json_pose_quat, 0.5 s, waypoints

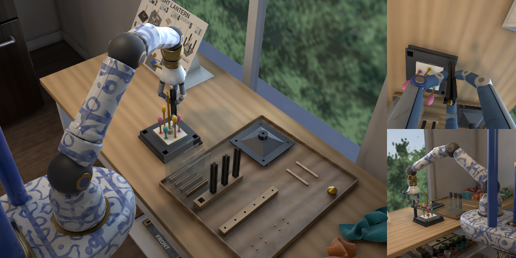R 549 236 121, -1 0 -100, 96 -28 -1, 14, tips 0 -16 146, 14 7 147, -12 7 147. Base. Camera -152 -791 1135, 45 58 -68, 79 -61 0
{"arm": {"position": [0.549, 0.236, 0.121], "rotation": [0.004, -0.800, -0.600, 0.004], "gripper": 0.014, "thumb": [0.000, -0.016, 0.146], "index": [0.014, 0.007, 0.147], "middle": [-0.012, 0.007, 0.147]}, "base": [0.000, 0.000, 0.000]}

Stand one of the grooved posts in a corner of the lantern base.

{"arm": {"position": [0.549, 0.237, 0.120], "gripper": 0.030, "thumb": [0.000, -0.024, 0.147], "index": [0.021, 0.012, 0.147], "middle": [-0.020, 0.012, 0.147]}}
